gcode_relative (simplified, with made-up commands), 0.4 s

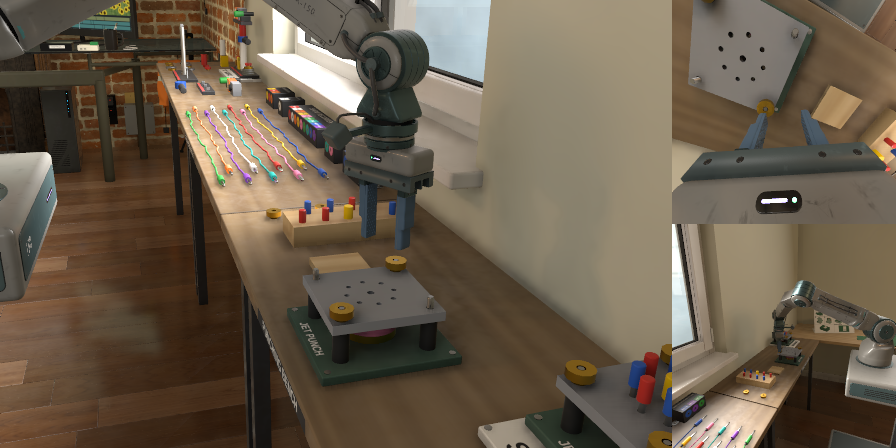R 611 -104 104, 0 0 -100, -50 87 0, 48. Base. Camera 327 -883 428, 25 90 -35, 96 -26 2

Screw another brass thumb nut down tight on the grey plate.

G91 G1 X-19.5 Y88.5 Z-4.8 A-0.1 B-0.1 C27.3 S48.0
